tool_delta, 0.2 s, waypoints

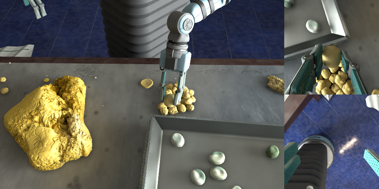R -496 684 1104, 0 100 0, -66 0 75, 120. L 58 704 610, -14 88 -46, -91 7 40, 36. Camera 1584, -3 75 66, 100 4 0

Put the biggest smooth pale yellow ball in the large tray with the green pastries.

R500500500 L522451517511500485499
